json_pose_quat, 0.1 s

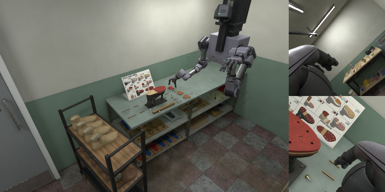R 225 -445 199, 2 -1 -100, 7 -100 1, 91, tips 15 -7 125, 25 97 127, 5 100 125, -11 40 66, -27 38 59. L 513 339 733, 63 20 -75, -77 -1 -64, 96, tips 15 12 123, 26 -105 124, 5 -106 125, -16 -106 122, -40 -102 103. Base. Camera 1507 904 1232, -46 -71 -54, -83 56 -3
{"right": {"position": [0.225, -0.445, 0.199], "rotation": [0.005, 0.999, 0.033, 0.010], "gripper": 0.091, "thumb": [0.015, -0.007, 0.125], "index": [0.025, 0.097, 0.127], "middle": [0.005, 0.100, 0.125], "ring": [-0.011, 0.040, 0.066], "little": [-0.027, 0.038, 0.059]}, "left": {"position": [0.513, 0.339, 0.733], "rotation": [0.306, -0.690, 0.633, -0.173], "gripper": 0.096, "thumb": [0.015, 0.012, 0.123], "index": [0.026, -0.105, 0.124], "middle": [0.005, -0.106, 0.125], "ring": [-0.016, -0.106, 0.122], "little": [-0.040, -0.102, 0.103]}, "base": [0.000, 0.000, 0.000]}

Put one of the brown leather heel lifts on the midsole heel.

{"right": {"position": [0.171, -0.430, 0.166], "rotation": [0.000, 0.999, 0.051, 0.009], "gripper": 0.092, "thumb": [0.015, -0.008, 0.124], "index": [0.025, 0.102, 0.125], "middle": [0.005, 0.101, 0.125], "ring": [-0.011, 0.040, 0.067]}, "left": {"position": [0.514, 0.339, 0.733], "rotation": [0.307, -0.690, 0.633, -0.173]}}
